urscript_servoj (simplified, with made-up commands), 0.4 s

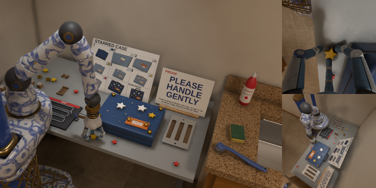R joints 68 40 -12 131 37 12 -81, 129 -324 17, 0 0 -100, 85 -53 0, 38, tips 0 -27 147, 23 13 147, -24 14 146. Torso joints 581. Base. Camera -899 -744 1215, 76 15 -63, 26 -96 9
servoj([1.1789, 0.6906, -0.2016, 2.2883, 0.6465, 0.2175, -1.4096])
rq_move(186)
set_thumb([0.000, -0.027, 0.147])
set_index([0.023, 0.013, 0.147])
set_middle([-0.024, 0.014, 0.146])
set_torso([0.581])
set_base([0.000, 0.000, 0.0000])

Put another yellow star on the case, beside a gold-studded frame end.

rq_move(210)
set_thumb([0.000, -0.020, 0.147])
set_index([0.016, 0.010, 0.147])
set_middle([-0.018, 0.010, 0.146])
set_base([0.000, 0.000, -0.0001])
